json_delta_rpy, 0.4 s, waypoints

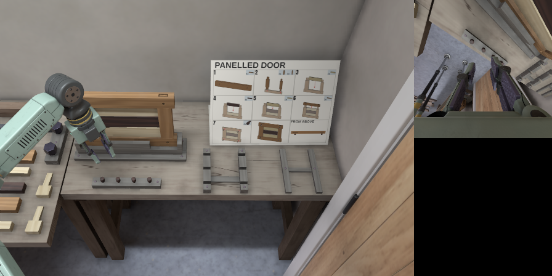R 751 -77 172, -13 -17 -98, 46 -88 9, 32. Base. Camera 105 -246 1078, 58 -13 -81, -18 -98 2

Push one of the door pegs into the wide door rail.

{"arm": {"position": {"x": 1.0, "y": 20.6, "z": -68.7}, "rotation": {"roll": 5.4, "pitch": -4.7, "yaw": -24.7}}, "base": {"forward": 0.1, "left": 0.0, "turn_left": 0.0}}
